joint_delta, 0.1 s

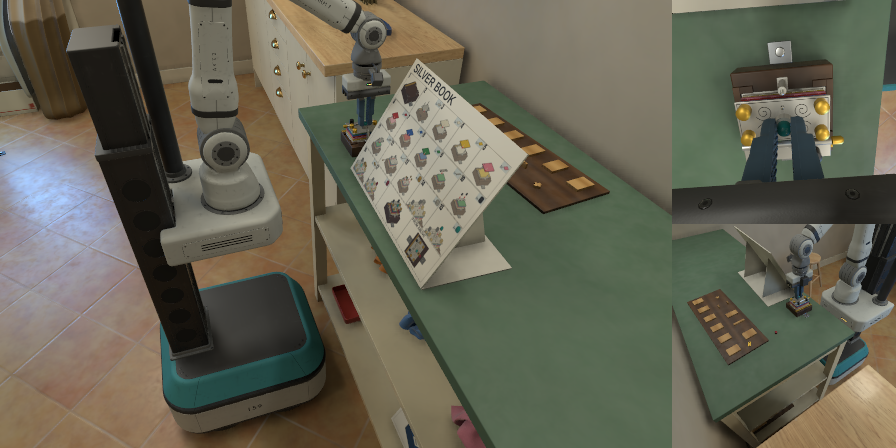R joints 1 0 125 0 56 90, 422 -7 929, 0 -1 -100, -100 1 0, 11. Torso joints 359. Base. Camera 12 -1033 1506, 23 73 -64, 95 -31 -1

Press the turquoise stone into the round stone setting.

R500497497500506500489 B500500500
